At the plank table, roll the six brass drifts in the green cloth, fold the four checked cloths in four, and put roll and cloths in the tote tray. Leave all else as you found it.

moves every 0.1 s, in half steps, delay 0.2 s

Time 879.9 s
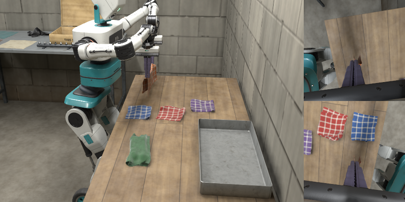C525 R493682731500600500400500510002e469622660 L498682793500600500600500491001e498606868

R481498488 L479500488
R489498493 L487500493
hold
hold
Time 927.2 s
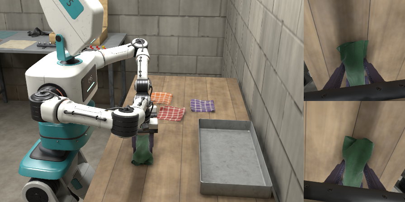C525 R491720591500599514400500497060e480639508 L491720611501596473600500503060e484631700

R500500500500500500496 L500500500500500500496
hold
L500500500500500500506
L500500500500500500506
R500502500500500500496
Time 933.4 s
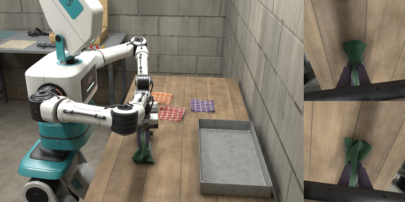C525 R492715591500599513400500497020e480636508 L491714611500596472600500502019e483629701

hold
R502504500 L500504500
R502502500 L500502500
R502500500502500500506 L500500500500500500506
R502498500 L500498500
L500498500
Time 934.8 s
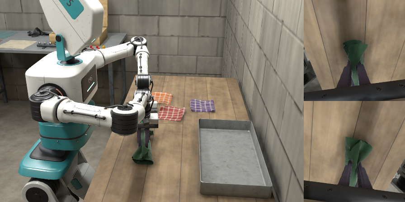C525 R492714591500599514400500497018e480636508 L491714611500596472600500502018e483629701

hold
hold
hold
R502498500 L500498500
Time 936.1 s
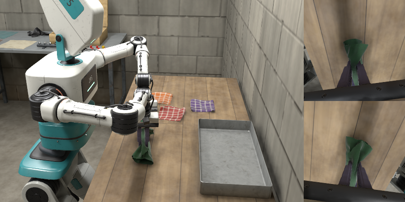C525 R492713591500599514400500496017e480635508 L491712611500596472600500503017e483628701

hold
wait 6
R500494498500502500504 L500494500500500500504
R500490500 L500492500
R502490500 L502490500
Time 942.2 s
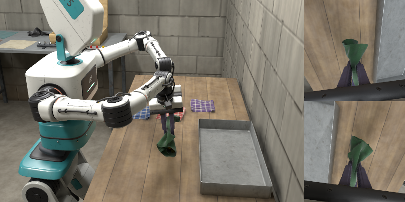C525 R520689574512598513401511503017e475625499 L520688594510596472599489497017e490617684

R537484474500502496500 L539486475e510498469
R537486476500502496500 L539486475497500494500
R535486476500502496500 L539488475
R535486476500502496500 L539488475499500494500
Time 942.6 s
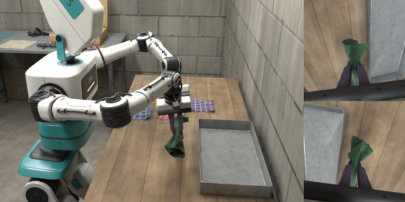C525 R529686568515598513401514504017e475624498 L530685587512595472599486495017e493616677

R537488476500502496500 L539490475499500494500
R537490476499502494500 L540490477499500494500
R538490478499502494500 L540492477499502494500
R538492478500502496500 L542492477499502494500
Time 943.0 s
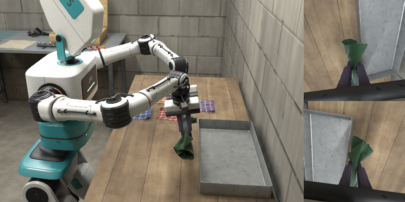C525 R538684562518598513402517506017e475624498 L539684582515595472598483494017e495617669

R540494477500502496500e503496508 L542494477497500494500e506502463
R540494477499502494500e503496506 L542496479497500494500e506500461
R538494478499502494500e503500506 L542494479499500494500
R538496480500502496500e505502511 L542496479499500494500
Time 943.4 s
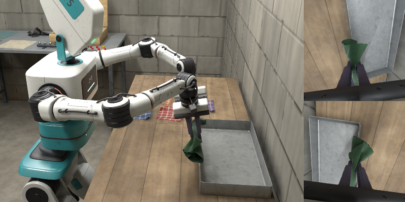C525 R547684557521597512402520507017e476625500 L548683577517594471598480493017e497619661

R540500479500504496500e506502513 L542500479499500492500
R540506479499502494500 L542506481
R536510482 L540510483497500494500
R533518486500502496500 L535520486
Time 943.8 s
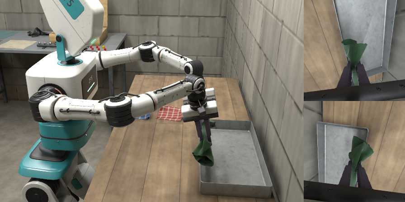C525 R555684553523597512403522509017e477625502 L557684573520594471597477491017e497621652

R527528491 L529528491499500494500
R517532494 L521534493
R510532497502500498500 L512534497
R504530498 L506530499
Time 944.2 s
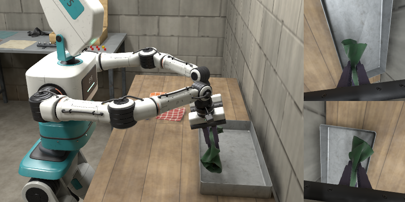C525 R563690549526596511404525509017e479629506 L565690569522593470596474491017e498626644

R502526500 L502526500
R500522500 L500522500
R498520500 L500520500
R496516500 L500518500
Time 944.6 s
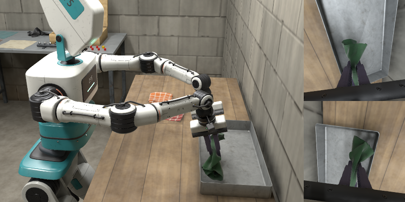C525 R564698549526596512404525509017e480633506 L566698569522593470596474491017e498631642

R496514500 L498516500
R498510500 L500510500
R498508500 L500508500
L500504500
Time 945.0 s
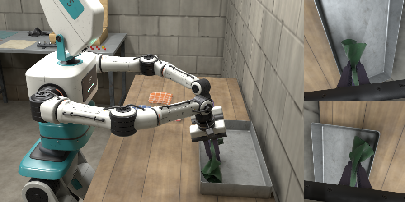C525 R564703549526596512404525509017e480636506 L566702569522593470596474491017e498634642

R498498500
hold
hold
hold
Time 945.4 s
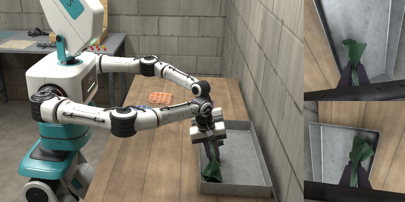C525 R564704549526596512404526509017e480637506 L566704569522593470596474491017e498635642

hold
L500494500
R498492500 L500492500
Re500490500 Le500498504
Le500492496
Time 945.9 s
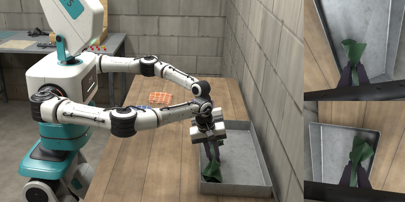C525 R564704549527596512404526509017e480637506 L566704569522593470596474491017e498635642

hold
hold
hold
hold
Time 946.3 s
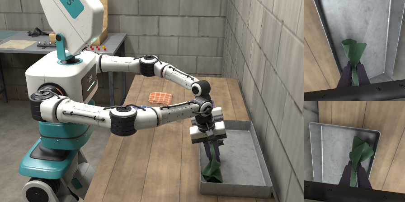C525 R564704549527596512404526509017e480636506 L566704569522593470596474491017e498635642

hold
R498500500 L500500500
R498506500500500498500 L500506500
R498508500 L500508500
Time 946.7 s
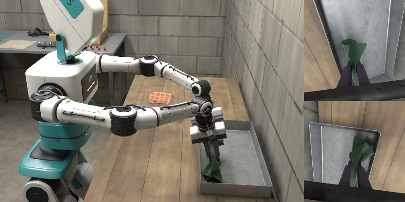C525 R564704549527596512404526509017e480636506 L566704569522593470596474491017e498635642

R498506500 L500508500
R498506500 L500508500
R498508500e500502498 L500508500e500500498
R500508500500500498500 L502508500e500498498
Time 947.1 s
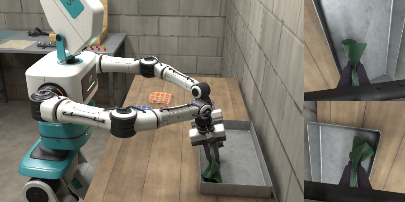C525 R564707549527596512404526509017e479637506 L566706569522593470596474491017e498636642

R500508500 L502506500498498496500
R498510500 L500508500
R498512500 L500510500
R500510500 L502510500
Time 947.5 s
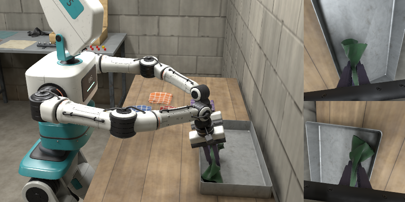C525 R564709549528595511404527509017e479637506 L566709569524592470596473491017e498636642

R500512500500500500500 L502510500
R500510500 L502508500
R500508500 L502506500
hold
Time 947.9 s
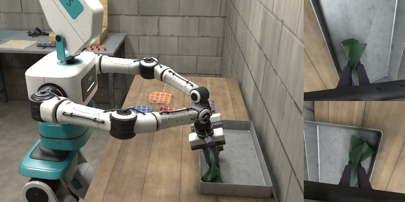C525 R565711549529595511404528509017e479639506 L566711569523592470596473491017e498638642

hold
hold
hold
R506500499500500498515 L508496499502500498515
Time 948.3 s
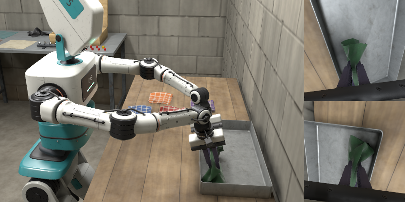C525 R565711549529595511404528509017e479639506 L566711569524592470596473491017e498638642

R512496501 L514492498502500496500
R508496499500500498500 L512492499500500496500
R502496500
hold
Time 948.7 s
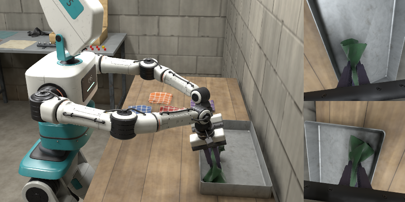C525 R566711549530595511405529509017e480639506 L568711569524592470596472491017e498638640

hold
hold
hold
hold
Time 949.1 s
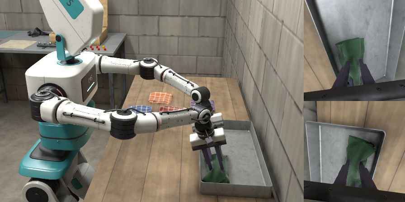C525 R566711549530595511405530509032e480639506 L568710568525592470595471491032e498638641

hold
hold
R502502500 L498502500
hold
